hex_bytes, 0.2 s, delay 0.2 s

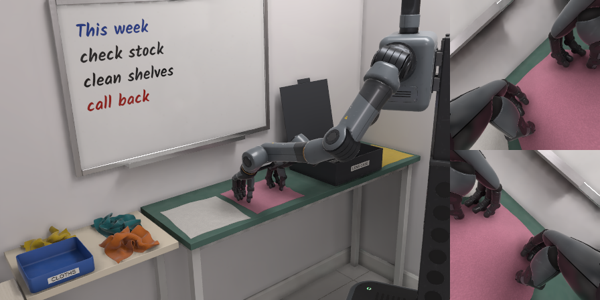R 182 723 1735, -1 100 -1, -71 0 71, 31, tips 16 27 124, 26 73 124, 6 74 125, -13 55 121. L 47 723 1641, 0 100 -1, 45 0 -89, 29, tips 17 -25 124, 26 -79 125, 6 -62 125, -13 -53 121. Base. Camera 740, -1 30 95, 100 5 0

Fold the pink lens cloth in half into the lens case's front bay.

7FB7F77FA800800800E1C8178A57C57F879B7F08007C57F77F08B77F48007FA807800800800FFF8147117B17F387D7E580082D7E17FA79C803800800800
